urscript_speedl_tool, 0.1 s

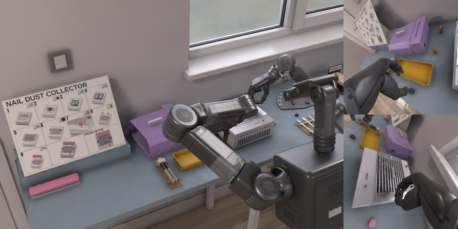R 383 972 1499, 0 100 0, -100 0 7, 17, tips 15 30 125, 24 62 125, 6 64 125, -10 43 56, -22 41 51. L 161 975 1212, 0 100 2, 96 0 -29, 42, tips 15 -19 124, 24 -75 125, 7 -76 125, -10 -40 66, -21 -38 59. Base. Camera 1099, -1 57 82, 100 2 0

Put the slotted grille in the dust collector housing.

speedl(in_tool([0.000, 0.000, 0.000, 0.00, 0.00, 0.00]), a=5) # right
rq_move(247) # right
set_thumb([0.000, 0.000, 0.000]) # right
set_index([0.000, 0.000, 0.000]) # right
set_middle([0.000, 0.000, 0.000]) # right
set_ring([0.000, 0.000, 0.000]) # right
set_little([0.000, 0.000, 0.000]) # right
speedl(in_tool([-0.072, 0.020, 0.156, -0.01, 0.01, -0.51]), a=5) # left
rq_move(144) # left
set_thumb([0.000, 0.000, 0.000]) # left
set_index([0.000, 0.000, 0.000]) # left
set_middle([0.000, 0.000, 0.000]) # left
set_ring([0.000, 0.000, 0.000]) # left
set_little([0.000, 0.000, 0.000]) # left
set_base([0.000, 0.000, 0.00])
